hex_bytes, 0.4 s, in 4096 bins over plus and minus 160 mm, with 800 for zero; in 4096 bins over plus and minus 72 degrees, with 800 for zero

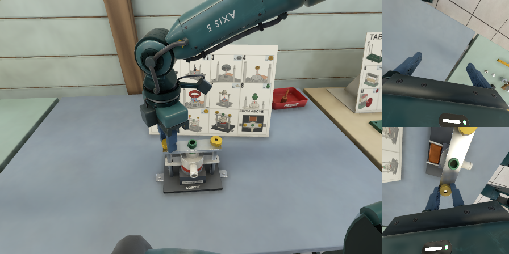R -54 319 304, -1 100 0, 54 0 -84, 26. L -436 251 180, 0 100 0, -96 0 -27, 110. Base. Head -16 42. Camera 1265, 0 67 75, 100 0 0

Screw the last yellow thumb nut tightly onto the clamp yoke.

7F77FD7F57FF80080AA44800800800800800800000800800800800800
